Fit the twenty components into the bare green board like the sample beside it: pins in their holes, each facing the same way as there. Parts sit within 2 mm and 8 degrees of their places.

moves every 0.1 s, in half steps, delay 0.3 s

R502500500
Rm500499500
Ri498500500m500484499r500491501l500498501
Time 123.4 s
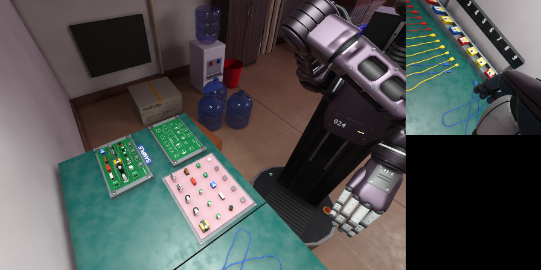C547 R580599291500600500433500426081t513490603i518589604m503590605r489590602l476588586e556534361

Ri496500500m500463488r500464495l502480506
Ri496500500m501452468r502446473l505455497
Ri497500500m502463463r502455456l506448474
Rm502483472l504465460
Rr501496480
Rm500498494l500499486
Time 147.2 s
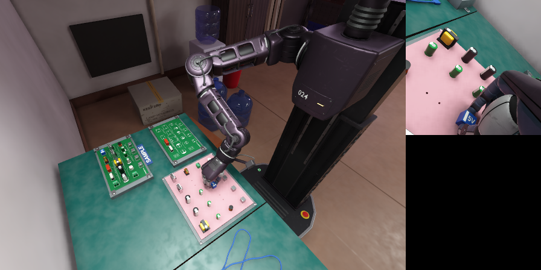C547 R511655338500600500416500445005t513525604i514549605m505536560r492534553l482533548e499581404

R461462547m500500497r500500498l500500498
R445476565e494468584
R435488577m500500498r500500498l500500498e500472598
R432496581m500500498r500500498l500500498e508480598
R430498583e514480596
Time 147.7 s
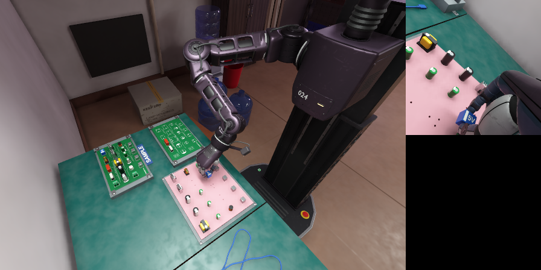C547 R503645347500600500416500445005t513526604i514549606m505537556r492534551l482533546e497572416

R430498583e520484592
R430500583t502511497m500501499r500501499l500501499e528500595
R430500581e530502585
R428500583
R430498581
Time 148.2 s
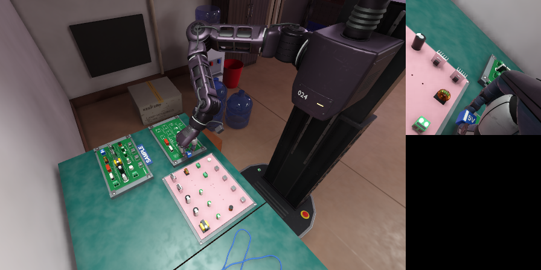C547 R485645369500600500416500445005t513526604i514549606m506537554r492534549l482534544e501568441

R430498583i501489496r500501499l500501499e531504555
R430498583
R430500583
R432502579
R439510569
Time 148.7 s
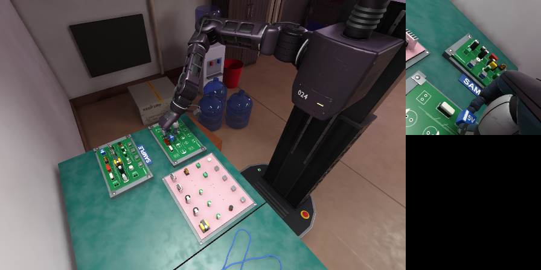C547 R466645390500600500416500445005t513525604i514549606m506538553r492536547l482535543e509568457

R453518555e504512504
R471526531e500520498
R488530514e498518494
R498520502
hold
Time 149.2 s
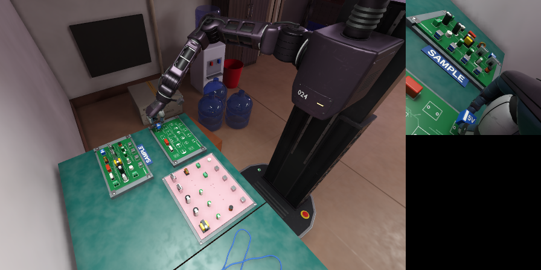C547 R452649407500600500416500445005t513525604i514549606m506538553r492536547l482535542e511569460

hold
hold
R502502498504504500500
R502504498506508502500
R502506498
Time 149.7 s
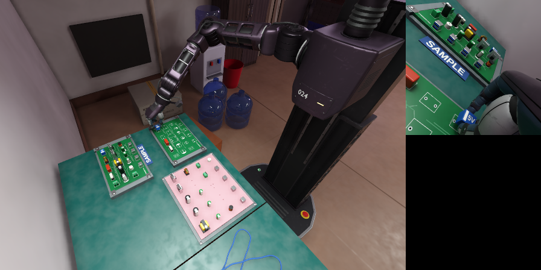C547 R451652407500600500416500445005t513525604i514549606m506538553r492536547l482535542e510571459

R502508500
R502508500
R502508498
R502506498
R502506500
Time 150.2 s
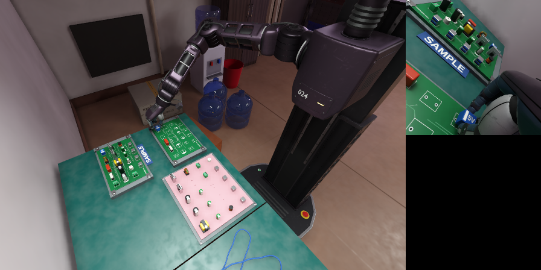C547 R451654407499600502414501448005t513525604i514549606m506538553r492536547l482535542e510572458

R502504500t503511497
hold
hold
Rt501506499i501495499
R502498498t499500500i500500501
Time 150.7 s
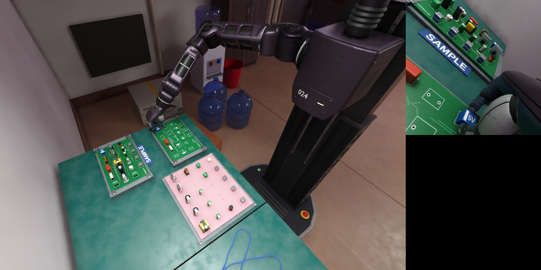C547 R451655407499600502415500448005t514525604i514549606m506538553r492536547l482535542e509572458

Rt499498500i500502500
Rt499496500i499504499
Rt500495500i500504499
R502496500
R502482500t500500499i499504500m500500502r500500503l500499503
R502468498500498500500t500501500i499503500m500499506r500499503
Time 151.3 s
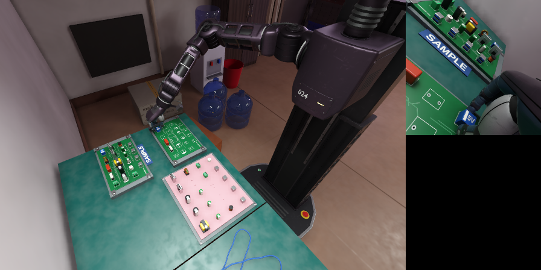C547 R451655407499600502415501448010t513522605i514552606m506538553r492536547l482535542e509572458

R510460488500484500500m500499507r500498506l501498505
R520460478500472500500t500499500i500503500m500498504r500499503l500499502
R531468471500464500500m500499503r499500503l501498503
R537480463500462500500i500502500m500500502r500500502
R541490459500462500500m500501503r500500502l501499502
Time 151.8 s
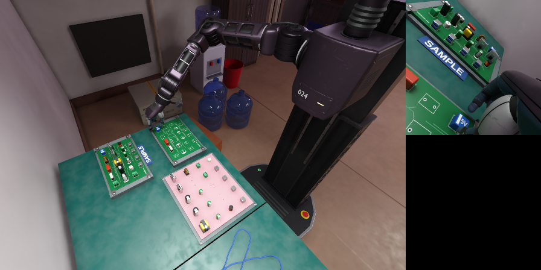C547 R452649406499600502418501442013t513521604i513557606m506536559r492534552l482533546e511569461

R543496457500462500500r500500502
R541498459500462498500
R541498457498462498500r500500501l500501501
R541498457498462500500
R543500459500462500500e488500484
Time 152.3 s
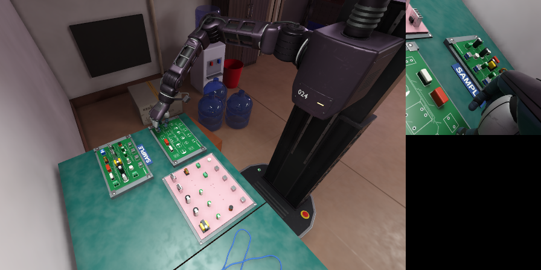C547 R462645396498600502442501419015t513520604i513559606m506536562r492534555l483532549e510568460

R543500459500462500500e486498480
R541498457500462500500
R541498457500462498500
R541500459500462498500
R541500459500464500500
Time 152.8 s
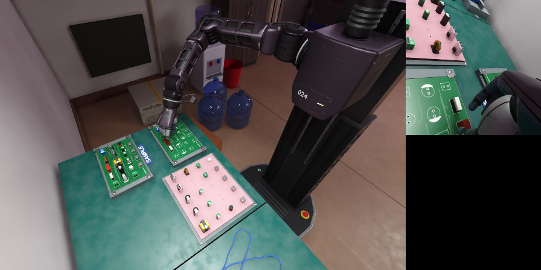C547 R472645386498600501473500404015t513520604i513559606m506537562r492534555l482533550e508568456

R543498459498464500500
R543498459500462500500
R541498459500462500500
R541500457500462498500
R541500459500464498500e485508462
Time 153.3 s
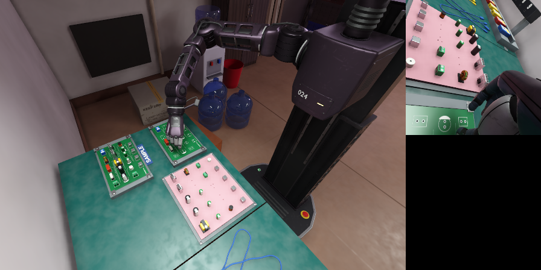C547 R482645375499600500506500400015t513520604i513559606m506537562r492534555l482533550e505570450

R541500459500462500500e485504460
R539502459500464500500e485508456
R537508463500466498500e487514456
R533512469500468498500
R520508480500480500500
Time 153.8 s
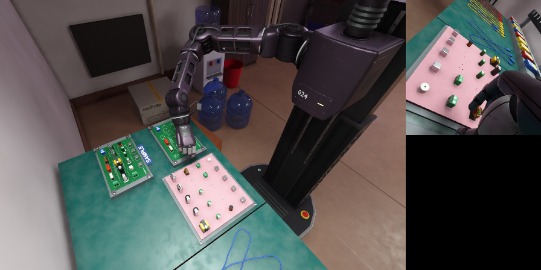C547 R492645364499600500539500408015t513520604i513559606m506537562r492534555l482533550e501572439

hold
hold
hold
hold
R502516500
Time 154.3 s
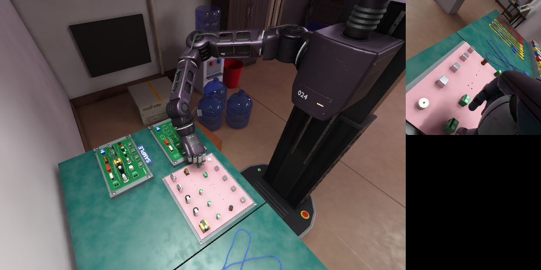C547 R498647359500600500555500417015t513520604i513559606m506537562r492534555l482533550e499574434

R504534500
R504540500
R504536498t500504501i500495500
R504524498
R502510498i500494500
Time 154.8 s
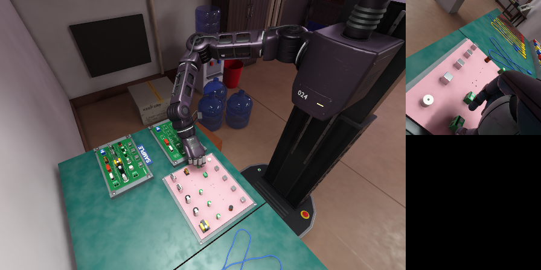C547 R498652359500600500555500417015t513520604i513559606m506537562r492534555l482533550e499578433

R502502500t499505500i500494500
Rt499506500i500494500
Rt499506500i500494500
Rt500503499i500497499
Rt501507497i501493497m500500499r500500499
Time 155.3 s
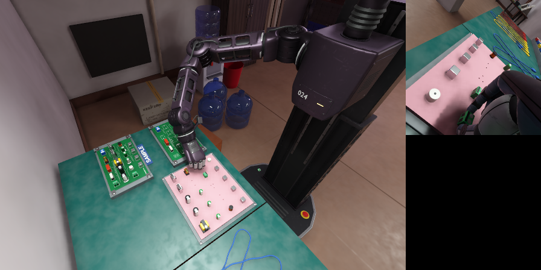C547 R498656359500600500555500416007t513525605i513552606m506537562r492534555l482533550e500580432

R502498498t501512496i502489496m500500497r500500497l500500498
R502484498i502489496
R502470500500504500500m500500497l501500498
R500466500500516500500m500500497r500500498l501500498
R498470502500528500500t502512496r500500498e502466524
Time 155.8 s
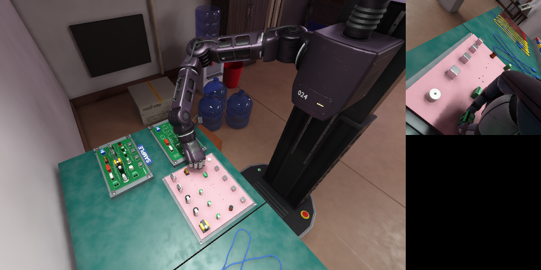C547 R498655359500600500555500416005t512526605i513550605m506537560r492534553l482533548e500579432

R492474506500536500500m500500497r500500498l500500498
R488478508500538500500
R484484510500538500500t501511497m500500497r500500498l500500498
R482486510500538500500
R480490512500538500500
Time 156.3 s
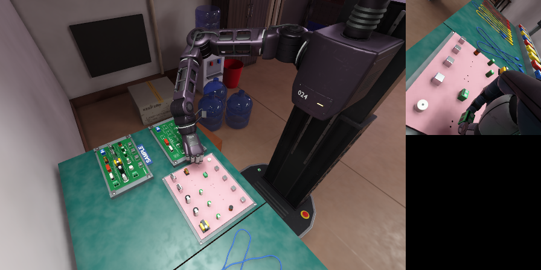C547 R496648360500600500533500406004t513527604i513550605m506537556r492534551l482533546e500572437

R480492512500538500500m500501498r500501498l500501499
R480494512500538500500e506490516
R482494510500538500500e508502520
R480498512500538500500e510514522
R480500514500538500500r499501499l500501499e510514522
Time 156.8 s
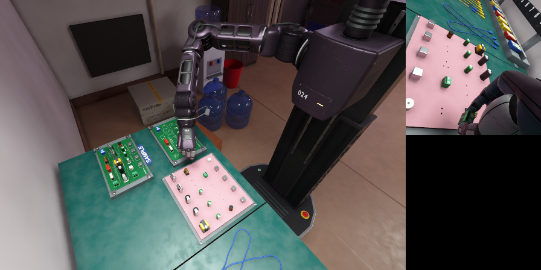C547 R490645363500600500500500400005t513527605i513550605m506538553r492535548l482534544e501567442

R478498512500538500500e510516520
R478500512502538500500e508514516
R478500512502538500500
R480502512500538500500
R478502512500540502500
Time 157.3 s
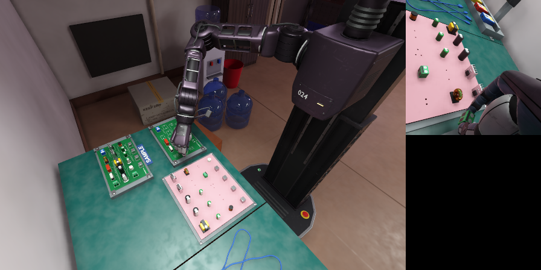C547 R485645366500600500467500406005t513527605i513550605m506538553r491536547l482535543e503571447

R478504512500540502500
R480504512500538500500
R482508510500538500500
R482512510500538500500
R486516508500536500500
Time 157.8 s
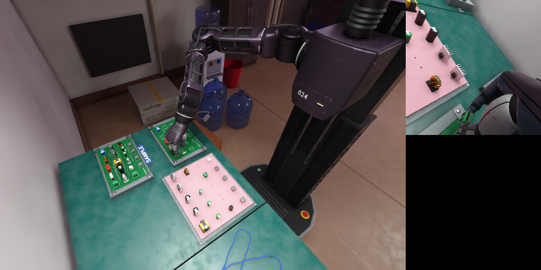C547 R479646370500600500437500423005t513527605i513550605m506538553r491536547l482535543e504575449

R492520506500530500500
R498522502500522502500
R500516500
hold
hold
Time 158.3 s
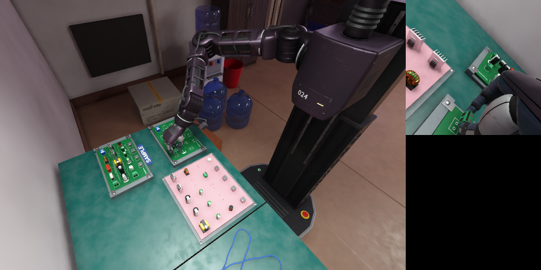C547 R475650372500600500417500444005t513527605i513550605m506538553r491536547l482535543e504579447

hold
R504502500500504502500
R504504500500506504500
R504506500500504504500
R502506500
R502508500
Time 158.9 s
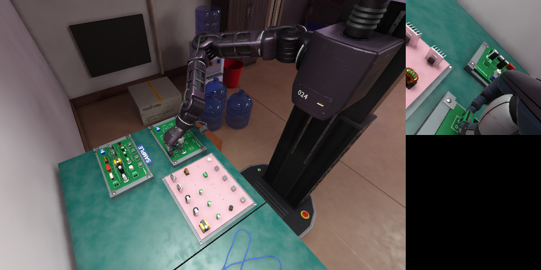C547 R475652372498600500415499447005t513527605i513550605m506538553r491536547l482535543e504581446

R502508500
R502508500
R502506500
R502504498
hold
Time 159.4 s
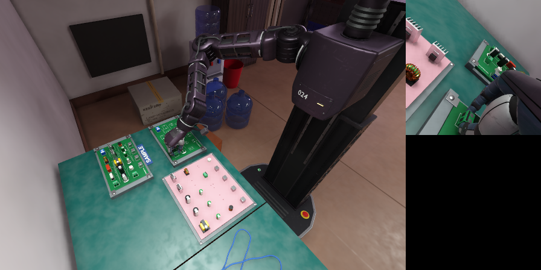C547 R475654372498600500415498447005t513527605i513550605m506538553r491536547l482535543e505582446

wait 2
Rt501506499i501495499
R502498500t501500500i500499500
Rt500498500i500502500
Rt500496500i500504500
Rt500495499i500505499m500500502r500500501l500500501
R500496498i499505500m500501503r500497503l501498502
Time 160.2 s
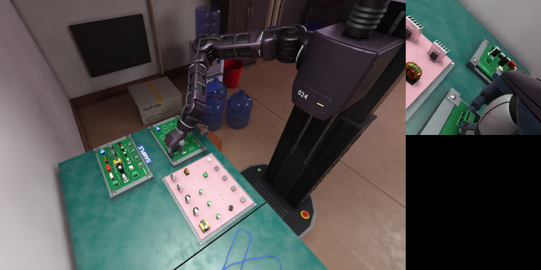C547 R475654372498600500415498447007t513526605i513551606m506538553r491536547l482535543e505582446

R500484498t500498500i499503500m500498506r500498505l500498504e498488502
R502470498500496500500m500499506r500499503l500499503e498478506
R506466496500484500500m500498504r500500502l500500502
R512468494500472500500t500499500i500502500m499499503r500500502l500501503
R516474488500466500500m499500502
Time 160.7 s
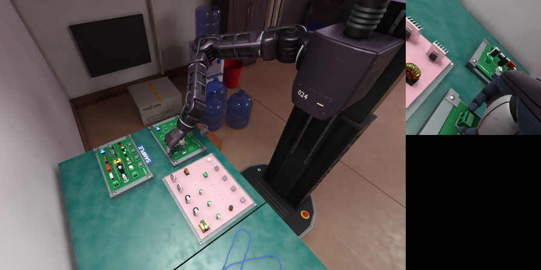C547 R475653372498600500415498447014t513521604i513557606m506537557r491533551l482533546e504580446

R520480484500464500500r500500502l500500501
R524488480500462500500m500501501r500500502l501500501
R526490478500462500500
R526494478500462498500m500500501r500500502
R526494478500464498500l500499501
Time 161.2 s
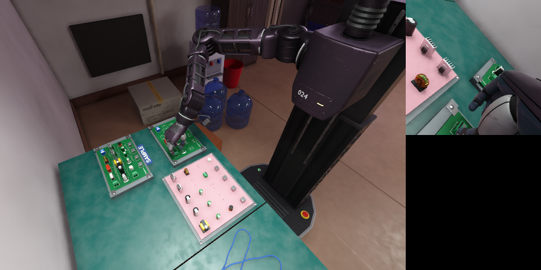C547 R479646369498600499432498427015t513520604i513559606m505536561r491534553l481534549e504576448

R526496478500464500500
R526498478500464500500e490482482
R526500480502464500500
R526500478502464500500
R526500478500462498500
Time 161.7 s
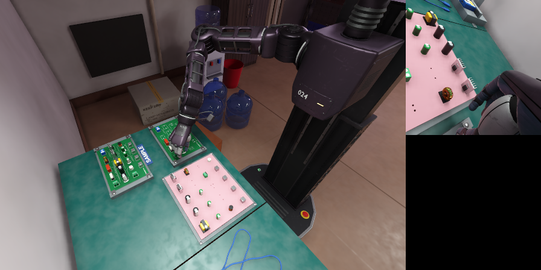C547 R485645364499600499460498408016t513520604i513559606m505536562r492533555l482533550e503572446

R526498478500462498500
R526498478500464500500
R526498478500464502500e494502482
R526500480502464500500e494512480
R528502481502462500500
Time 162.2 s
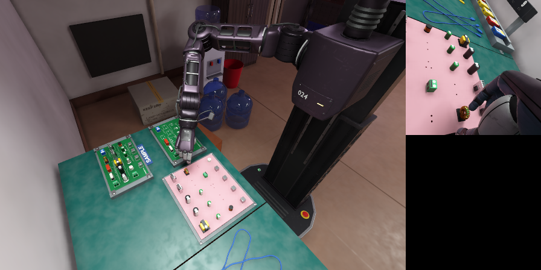C547 R492645359500600499492499400016t513520604i513559606m505536562r492533555l482533550e500567438

R528500479500462500500
R528500479500462500500
R528500479500462500500
R526502478500464500500
R526506480500464500500
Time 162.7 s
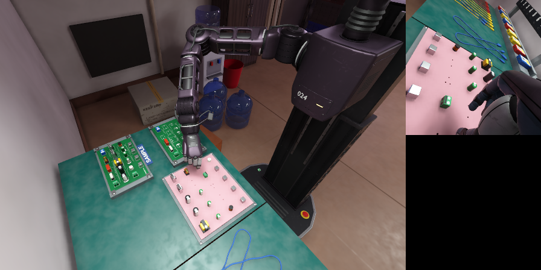C547 R498645354500600499525500403016t513520604i513559606m505536562r492533555l482533550e499571433

R522510482500466500500
R514508488500478500500
R506502496500492500500
hold
hold
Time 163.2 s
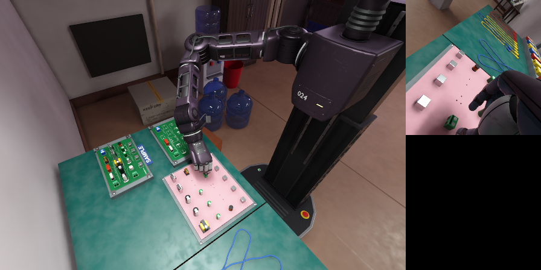C547 R504647349500600500554500416016t513520604i513559606m505536562r492533555l482533550e498576426

hold
R502518498e500502492
R504536500e502514492
R506542500
R506536500t500505500i500494500
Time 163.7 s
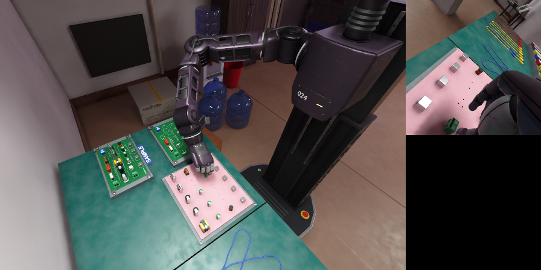C547 R504647349500600500555499416016t513520604i513559606m505536562r492533555l482533550e498576426

R502522498
R502512498i500494500
Rt500504500i500494500
Rt500504500i501494500
Rt500499500i501493500
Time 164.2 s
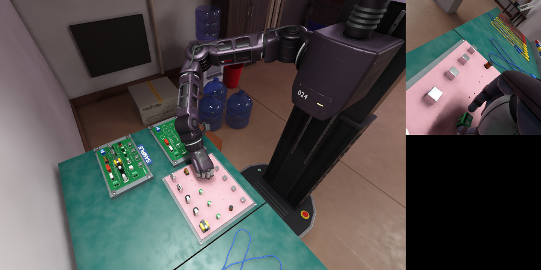C547 R505656349501600500555499416009t513524604i513555606m505536562r492533555l482533550e499581424

Rt500501499i500497499
Rt501507498i501493497m500500499r500500499l501500499
R502496500t501513496i501491496m500500497r500500497l501500498
R502486500500502500500t501513497
R502472500500508502500m500500497l501500498
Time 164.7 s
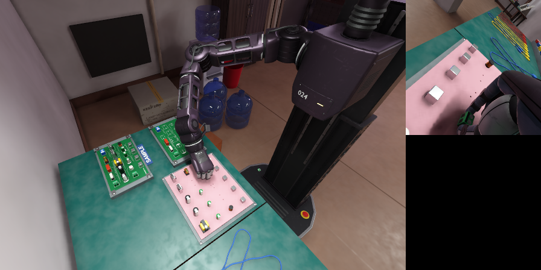C547 R505656349500600500555500416007t512523605i513549606m505536562r492533555l482533550e499581424

R500468506502518502500i501490497m500500497r500500498l501500498
R496470512500530500500r500500498
R492476518500536500500i502489496m500500497r500500498l500500498e499462528
R492482524500538500500
R490488526500538500500m500500497r500500498l500500498
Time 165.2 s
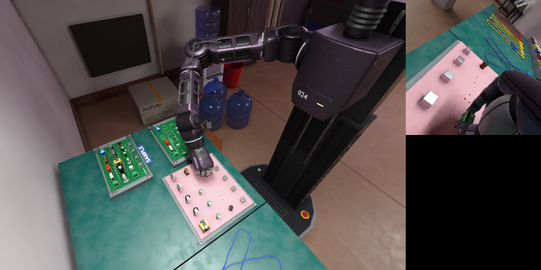C547 R505651350500600500547501412005t513526604i513550606m505537558r492533552l483533547e498576428

R489492528500538498500
R489494530500536498500e509492536
R489496530500536500500i501490497m500501498r500501498l500501499e513508542
R489498530502538500500e515516544
R489498528502538500500
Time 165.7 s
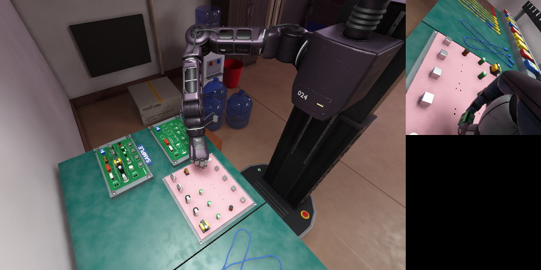C547 R501647356500600500515500401005t513526604i513549605m505537555r492533550l482533545e499569436

R487498528500538500500
R487498528500538500500
R487500530500538500500t502510497r500501499l500501499
R487500530500538502500
R487500528500538502500
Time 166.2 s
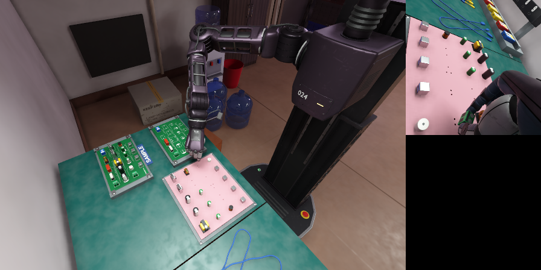C547 R498647364500600500482500402005t513526604i513550606m505538553r492534548l482534544e504573447

R487498528500538500500
R487500528500538500500r499501500
R487500530500538500500
R487502530500538500500
R489504528500536500500
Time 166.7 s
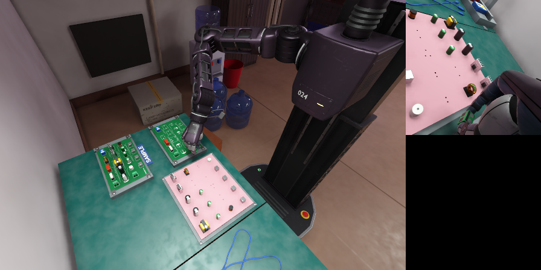C547 R494647371500600500450500413005t513526604i513550606m505538553r492535547l482535543e508577454

R489508528500536500500
R490510526502536500500
R492516518502530500500
R496520508500520500500
R500514502500510500500
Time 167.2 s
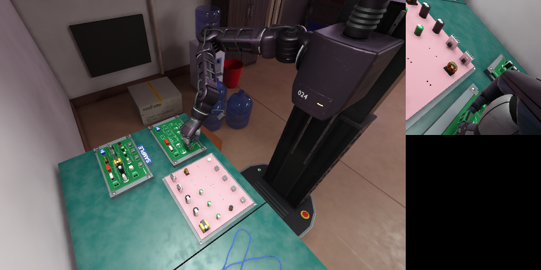C547 R491648379500600500424500435005t513526604i513550606m505538553r491535547l482535543e510579458

hold
R502500500
hold
hold
hold
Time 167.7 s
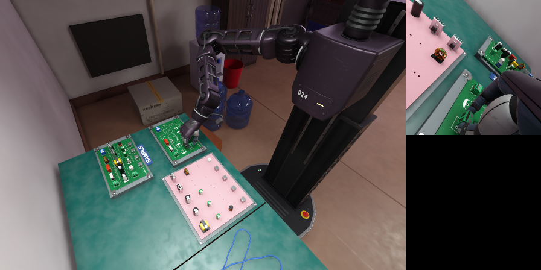C547 R490651381500600500417500445005t513526604i513550606m505538553r491535547l482535543e510580457

R502502500498498504500
R502506500496496508500
R502508500
R502508500t500510497i502489496
R502508498
R502508498
R502508500
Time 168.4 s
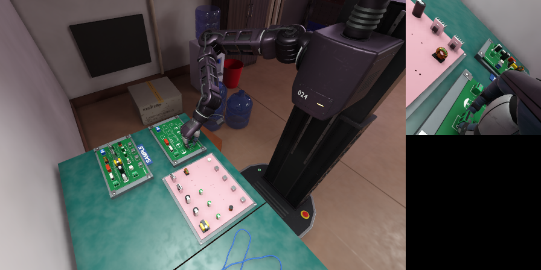C547 R490653382497600498418496443005t513526604i513550606m505538553r491535547l482535543e511581458

R500508500e498498498
Re496496494
hold
hold
R502500500
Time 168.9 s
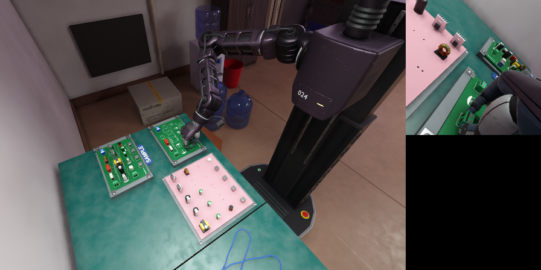C547 R490655382497600498418496443006t513526604i513549605m505538553r491535547l482535543e510581457

hold
Rt501505499i501495499
R502498500t500499500i500499500
Rt500498500i500502500
Rt500496500i500504500
Rt500496500i500504500
